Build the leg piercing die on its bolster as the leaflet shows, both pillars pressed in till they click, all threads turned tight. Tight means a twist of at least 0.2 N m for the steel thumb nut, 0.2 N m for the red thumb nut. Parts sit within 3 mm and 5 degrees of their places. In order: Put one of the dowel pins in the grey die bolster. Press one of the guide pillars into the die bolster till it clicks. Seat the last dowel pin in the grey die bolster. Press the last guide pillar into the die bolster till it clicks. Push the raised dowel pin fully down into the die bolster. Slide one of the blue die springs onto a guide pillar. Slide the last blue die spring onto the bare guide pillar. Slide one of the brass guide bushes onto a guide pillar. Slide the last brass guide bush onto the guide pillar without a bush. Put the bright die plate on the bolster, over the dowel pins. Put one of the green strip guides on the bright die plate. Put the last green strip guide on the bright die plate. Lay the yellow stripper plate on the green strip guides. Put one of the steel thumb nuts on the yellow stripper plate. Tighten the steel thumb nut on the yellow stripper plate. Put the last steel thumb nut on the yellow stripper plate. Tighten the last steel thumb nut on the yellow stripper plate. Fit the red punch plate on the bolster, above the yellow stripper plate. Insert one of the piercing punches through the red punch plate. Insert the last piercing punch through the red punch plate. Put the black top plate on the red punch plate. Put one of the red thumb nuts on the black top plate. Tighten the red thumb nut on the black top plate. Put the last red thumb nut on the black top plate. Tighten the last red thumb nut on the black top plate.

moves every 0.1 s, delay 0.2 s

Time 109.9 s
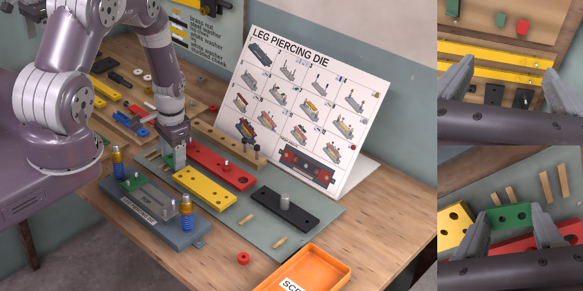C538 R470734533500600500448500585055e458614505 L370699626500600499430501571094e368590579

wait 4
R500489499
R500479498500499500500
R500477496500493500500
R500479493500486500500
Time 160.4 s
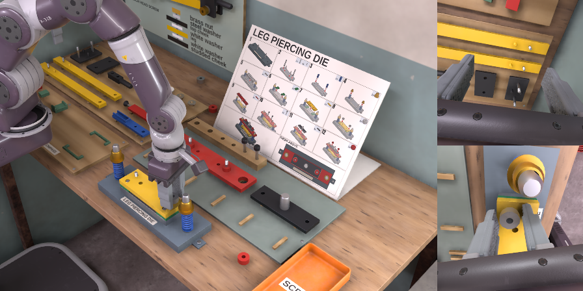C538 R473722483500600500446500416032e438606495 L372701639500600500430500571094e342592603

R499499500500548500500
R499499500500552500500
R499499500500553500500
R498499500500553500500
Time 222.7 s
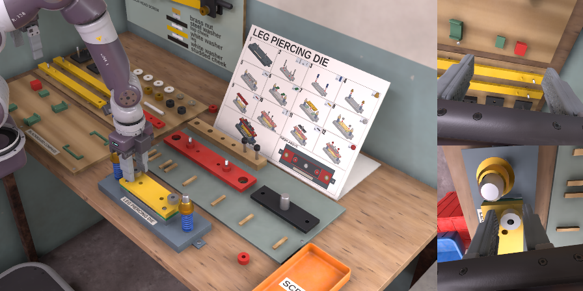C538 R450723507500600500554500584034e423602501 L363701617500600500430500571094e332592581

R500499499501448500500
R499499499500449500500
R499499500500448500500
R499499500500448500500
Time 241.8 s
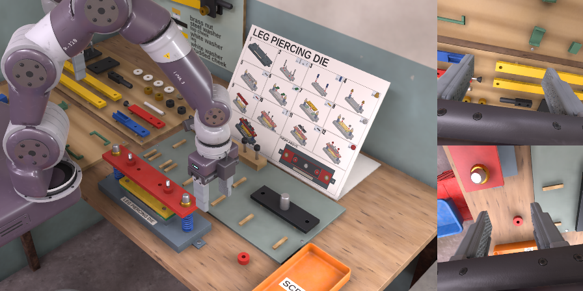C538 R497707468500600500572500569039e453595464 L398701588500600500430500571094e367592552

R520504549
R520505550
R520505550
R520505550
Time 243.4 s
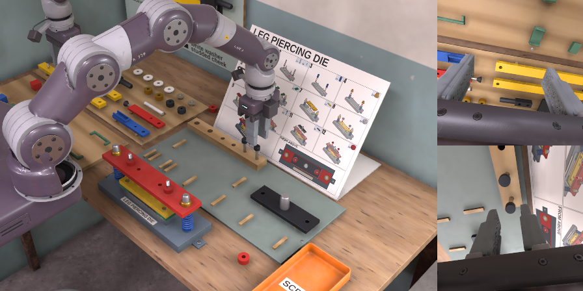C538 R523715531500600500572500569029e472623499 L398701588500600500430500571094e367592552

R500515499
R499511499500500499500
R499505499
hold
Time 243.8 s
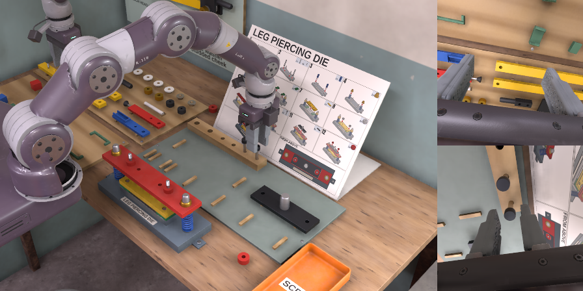C538 R523721531500600500572500569029e474626500 L398701588500600500430500571094e367592552

hold
hold
R500499500500500500470
hold
hold
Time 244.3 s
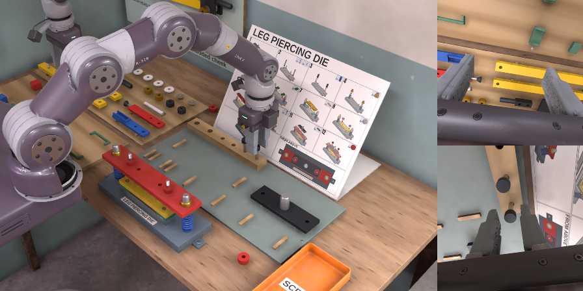C538 R523722531500600500572500569029e474626500 L398701588500600500430500571094e367592552

hold
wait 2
R499488499
R498476499
R493470495
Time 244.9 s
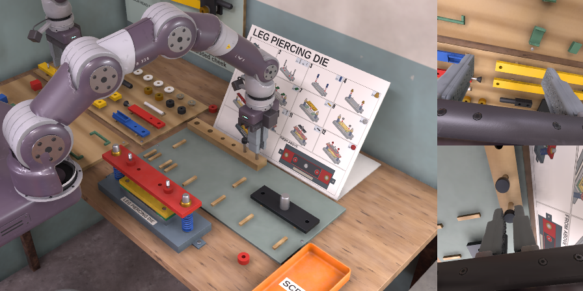C538 R523722531500600500572500569014e474627500 L398701588500600500430500571094e367592552

R487468490
R477470482499500501500
R468473475
R463477471499500502500
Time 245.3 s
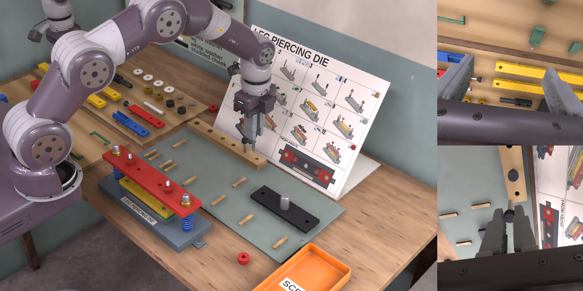C538 R519709528501600500572499569014e470617497 L398701588500600500430500571094e367592552

R461481470498500502500
R460484469
R460486469
R460488468499500502500
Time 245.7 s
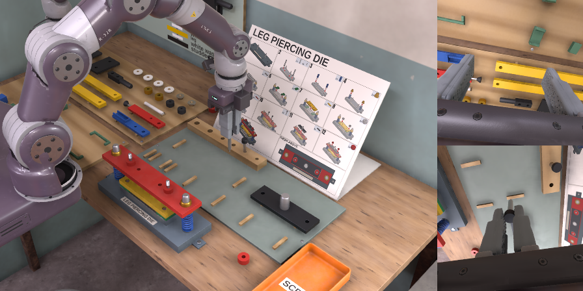C538 R503700516500600499572501569014e458602489 L398701588500600500430500571094e367592552

R459490468498500502500
R459492468
R459493468498500502500
R460496469
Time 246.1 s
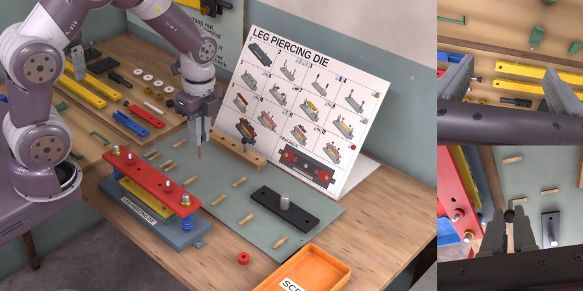C538 R486695502499600498572502569014e444592479 L398701588500600500430500571094e367592552

R463499471e476488484 Le500501500
R472503478
R482507486499500501500
R491505493
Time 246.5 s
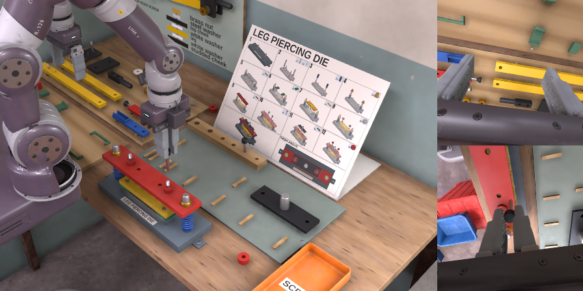C538 R470694490498600497572503569014e431586470 L398701588500600500430500571094e367593552

R497501497
hold
hold
R499504499502500499500
R499509498504500497500
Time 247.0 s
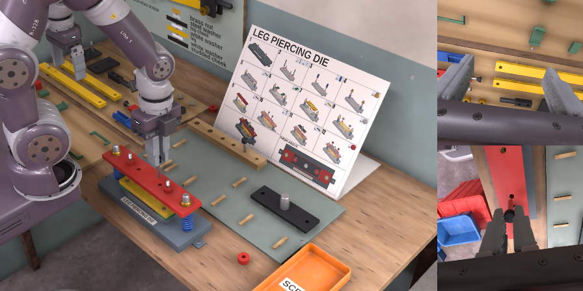C538 R466696487497600496572505569014e429585469 L398701588500600500430500571094e367593552

R499510498503500497500
R499508499
R500507500
R500508500
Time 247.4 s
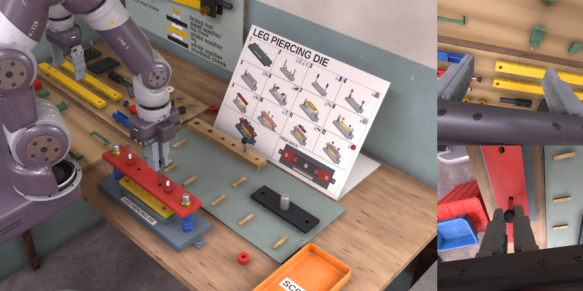C538 R466699487500600500572500569014e429586469 L398701588500600500430500571094e367593552

R499512500
R499515500
R500517500
R500517500
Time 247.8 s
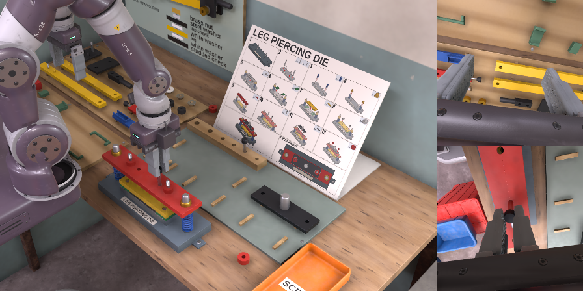C538 R466704487500600500572500569014e433588471 L398701588500600500430500571094e367593552

R499514500
R499510500
R499505500
hold
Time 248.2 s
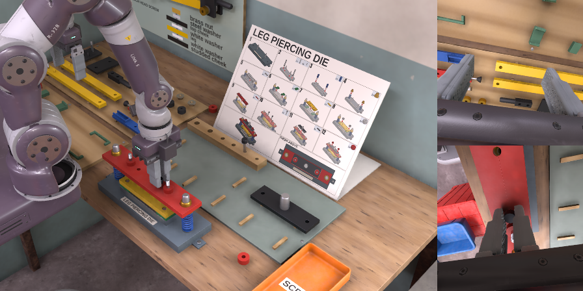C538 R467711487500600499572500569014e439591474 L398701588500600500430500571094e367593552

hold
R500500499501500500512
hold
R499500500500500500500
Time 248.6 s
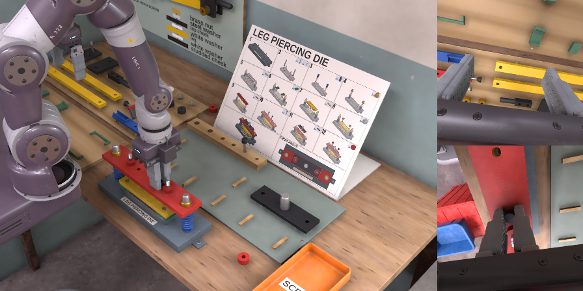C538 R466713487500600499572500569014e440592475 L398701588500600500430500571094e367593552

hold
hold
hold
R501488500
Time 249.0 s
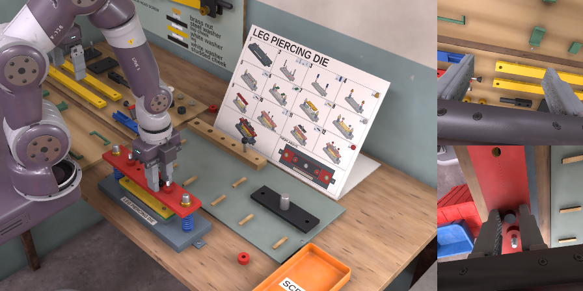C538 R466713487500600500572500569026e441592475 L398701588500600500430500571094e367593552

R503478503
R511477512
R522481523
R531489533
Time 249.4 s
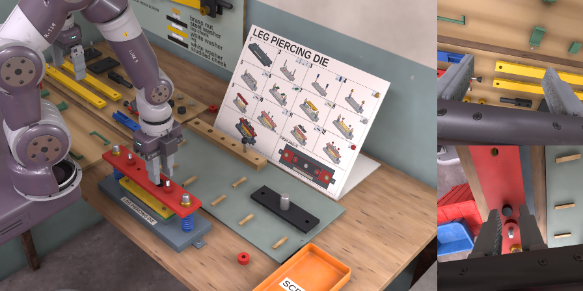C538 R468707488500600500572500569026e437590473 L398701588500600500430500571094e367593552

R535496538
R537500539
R536503538
R536506538
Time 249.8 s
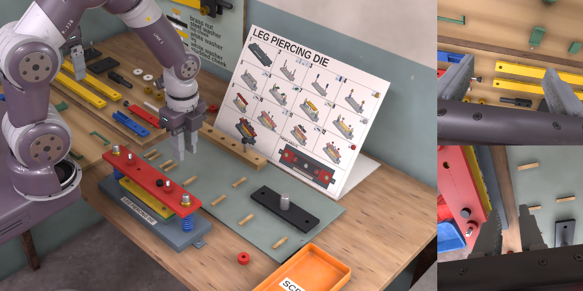C538 R482703503500600499572501569026e442591479 L398701588500600500430500571094e367593552

R536508538
R535510538
R535512538
R534514537
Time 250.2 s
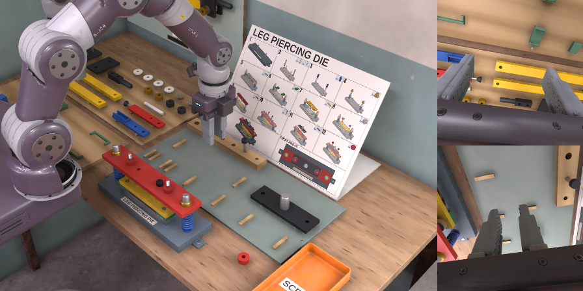C538 R498706520499600499572501569026e455600490 L398701588500600500430500571094e367593552

R532516533
R524516525
R515515516
R507509507
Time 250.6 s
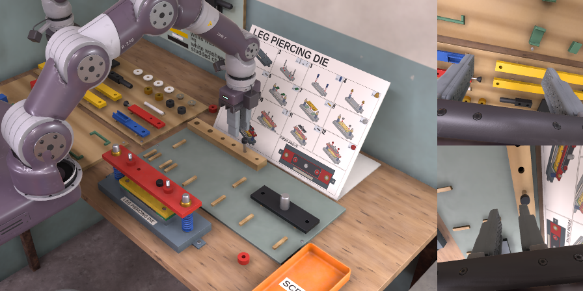C538 R513712535499600499572501569026e466615500 L398701588500600500430500571094e367592552

hold
hold
hold
R500500500500500500504
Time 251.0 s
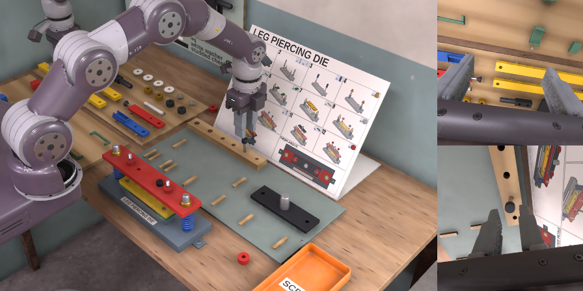C538 R516715538500600500572500569026e469621503 L398701588500600500430500571094e367592552

hold
R499500499
R499507499
R499515499
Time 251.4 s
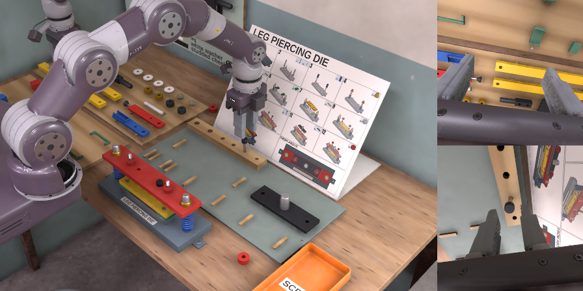C538 R516716538500600500572500569030e469621503 L398701588500600500430500571094e367592552

R499516499
R499511500
R499505500500500499500
R499501499
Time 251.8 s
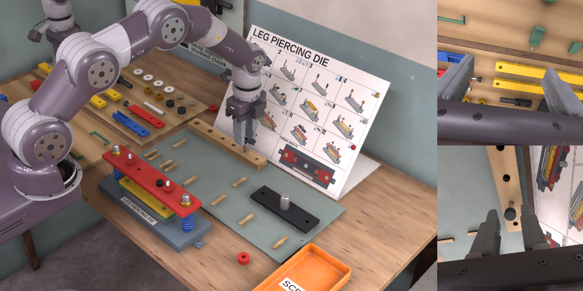C538 R516721538500600500572501569030e470624504 L398701588500600500430500571094e367592552

hold
hold
R499499500500500500470
hold
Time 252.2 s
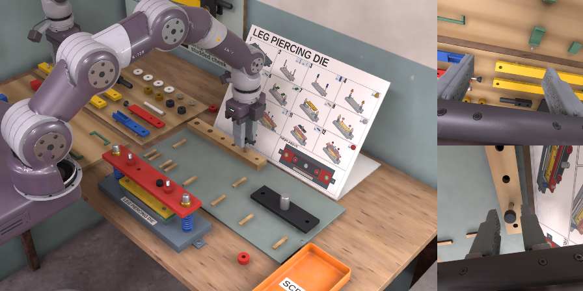C538 R516722538500600500572500569030e470625504 L398701588500600500430500571094e367592552

hold
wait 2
R500499499
hold
hold
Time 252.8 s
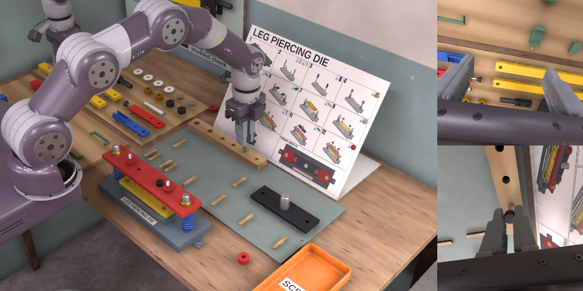C538 R516722538500600500572500569014e470625504 L398701588500600500430500571094e367592552

hold
R499488499
R498475499
R493464496
R486458492
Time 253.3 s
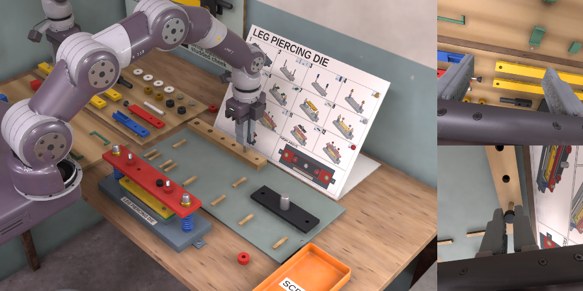C538 R516721538500600500572500569014e470624504 L398701588500600500430500571094e367592552

R476460485499500501500
R467467479
R461474476
R458479474499500502500
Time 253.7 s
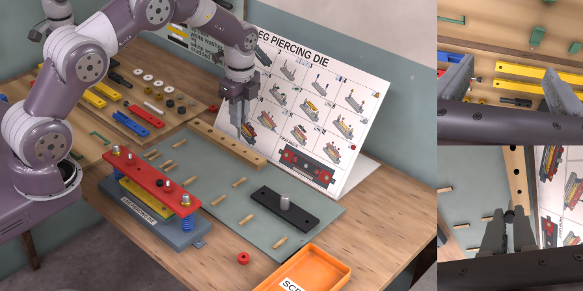C538 R510704535501600500572500569014e462611499 L398701588500600500430500571094e367592552

R456485473498500502500
R455488472
R455490472
R455493472499500502500
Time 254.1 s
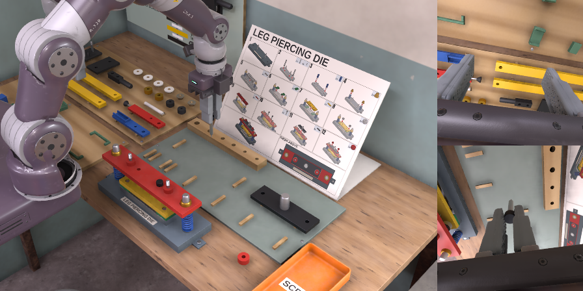C538 R492695524500600499572501569014e449597490 L398701588500600500430500571094e367592552

R455496471
R455498472
R456501472498500501500
R459504474
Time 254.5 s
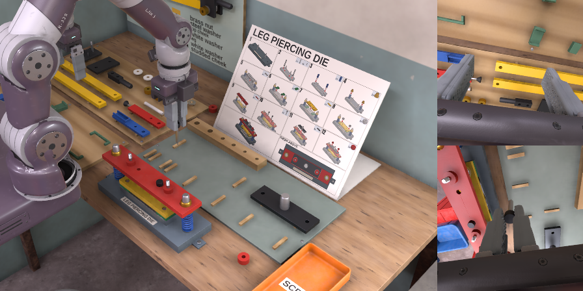C538 R473692512499600498572502569014e435588480 L398701588500600500430500571094e367593552

R468507480499500502500
R479509487
R490507493
R497502498
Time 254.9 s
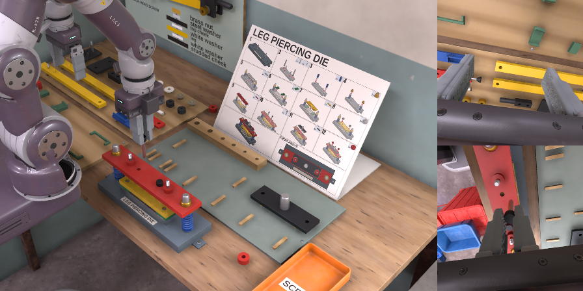C538 R456694502498600497572504569014e424585472 L398701588500600500430500571094e367593552

hold
hold
R499504499502500498500
R499509498504500497500
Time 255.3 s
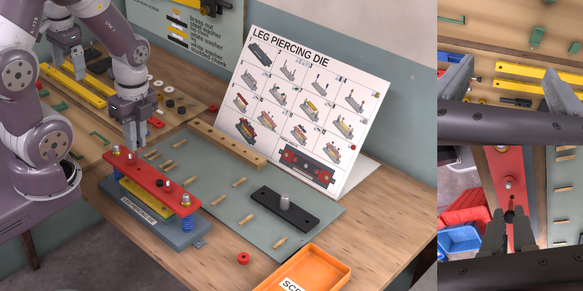C538 R453696501497600496572505569014e424585471 L398701588500600500430500571094e367593552

R499509498503500498500e504501502
R500508499e507500506
R500508500e507501507
R500508500e507503506
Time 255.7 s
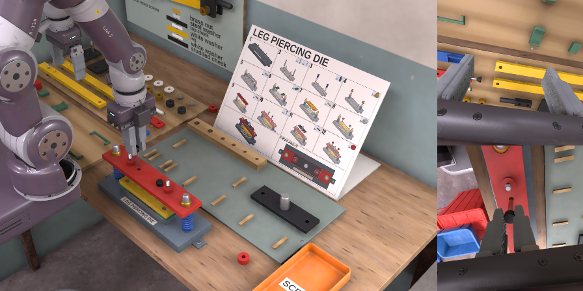C538 R453699500500600500572500569014e424586472 L398701588500600500430500571094e367592552

R499511499e508505508
R500515500e511507511
R500517500e512508512
R500517500e512508512
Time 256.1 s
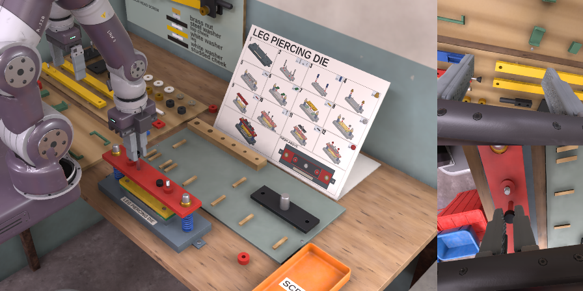C538 R453704500500600500572500569014e428587475 L398701588500600500430500571094e368592552

R500514500e510507510
R500510500e508505509
R499505500
hold
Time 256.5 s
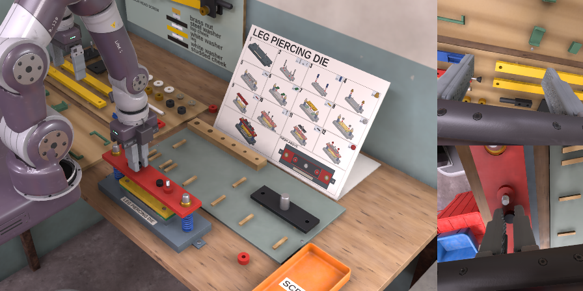C538 R453711501500600500572500569014e433591481 L398701588500600500430500571094e367593552

hold
R499500499500500500512
hold
hold
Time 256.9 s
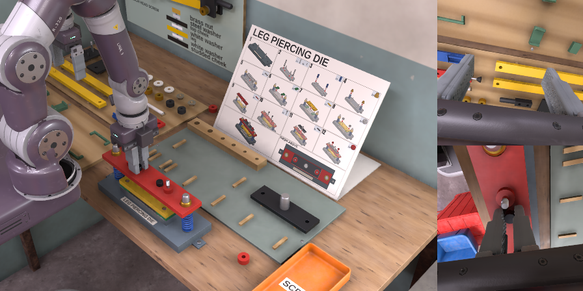C538 R453713501500600500572500569014e434591482 L398701588500600500430500571094e367592552

hold
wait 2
R501489499
R504479499
R515474498
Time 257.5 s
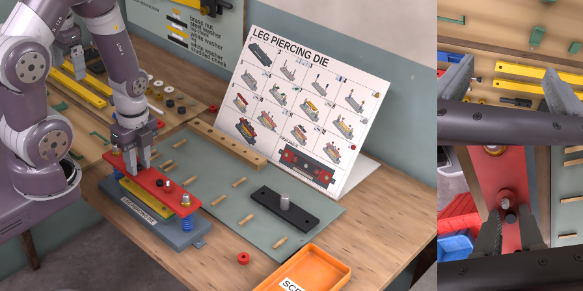C538 R453712501500600500572500569026e434591482 L398701588500600500430500571094e367592552

R528474496
R540478494
R546484493
R549488492
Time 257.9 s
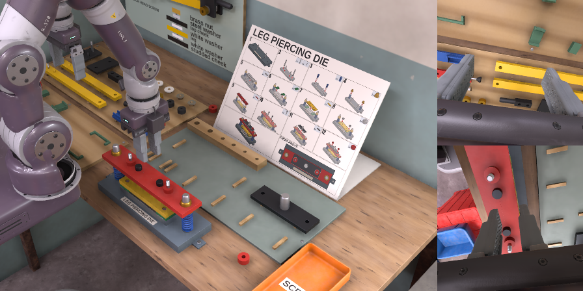C538 R462701499500600500572500569026e431587476 L398701588500600500430500571094e367592552

R550491492
R551494492
R551497492
R550501492
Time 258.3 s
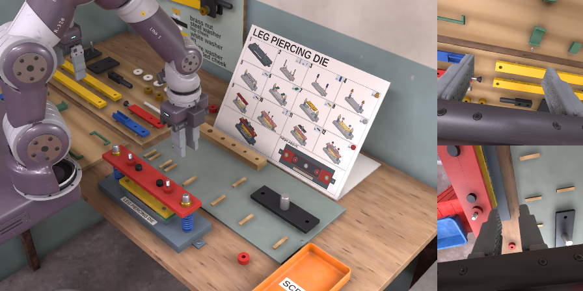C538 R484696496499600500572500569026e440588475 L398701588500600500430500571094e367592552

R550503492
R550507492
R550510492
R548515492
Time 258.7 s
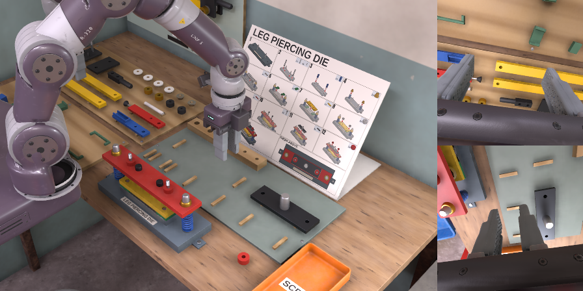C538 R506697492499600500572501569026e454594476 L398701588500600500430500571094e367592552

R546520493
R541528494
R535535495
R524540496
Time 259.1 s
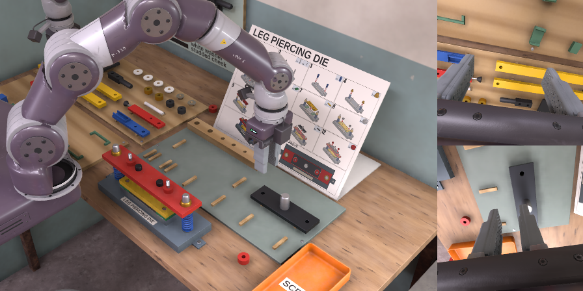C538 R527704489499600500572501569026e470606476 L398701588500600500430500571094e367592552

R514542497
R505535499
R500525500
R499512500
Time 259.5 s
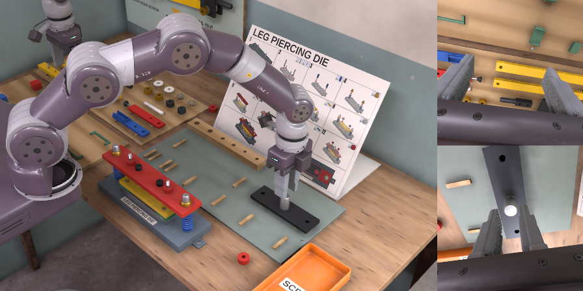C538 R536722487499600500572501569026e481622476 L398701588500600500430500571094e367592552

hold
hold
R499499500500500500539
hold
hold
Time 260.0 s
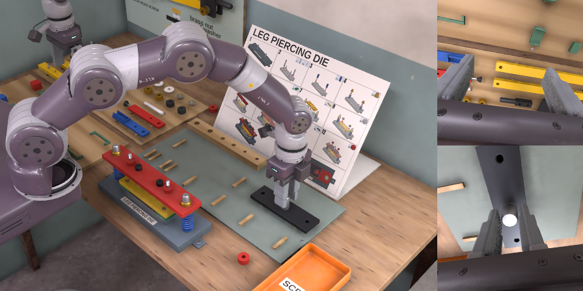C538 R537726487500600500572500569026e483626477 L398701588500600500430500571094e367592552

hold
R498501500
R498508500
R499515500
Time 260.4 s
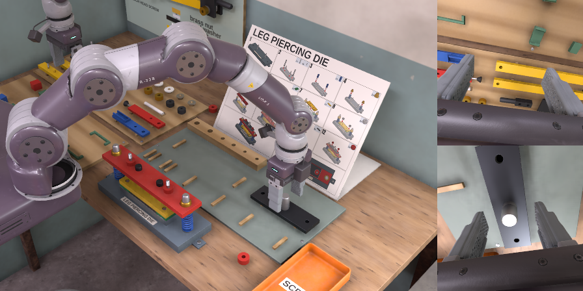C538 R537727487500600500572500569065e483626477 L398701588500600500430500571094e367592552

R499515500
R499511500
R499505500
hold
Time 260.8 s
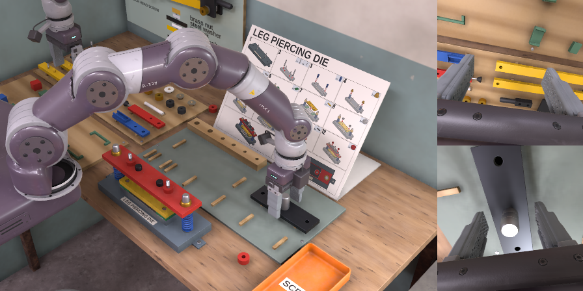C538 R537732487500600500572501569065e485630477 L398701588500600500430500571094e367592552

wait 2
R499499500
R499499500500500500460
R499499500500500500460
R499499500500500499460
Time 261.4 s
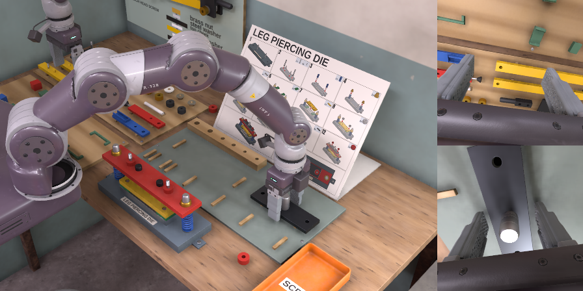C538 R537734487500600500572500569065e485631477 L398701588500600500430500571094e367592552

R499499500500500499490
R499499500500500500490
R499499500500500500490
hold
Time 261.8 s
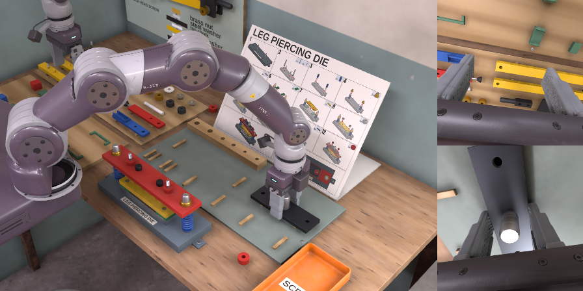C538 R537734488500600500572500569049e485631477 L398701588500600500430500571094e367592552

hold
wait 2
R499487500
R497474500
R486465502
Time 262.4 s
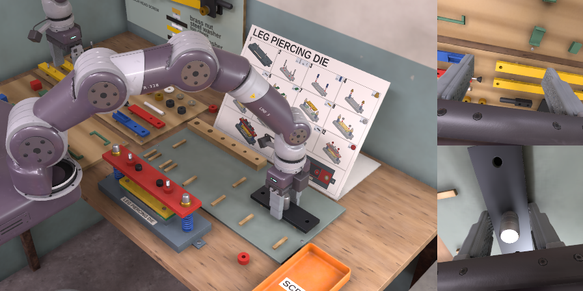C538 R537734488500600500572500569049e485631477 L398701588500600500430500571094e367592552

R472463505
R461465508
R454470509
R450474510
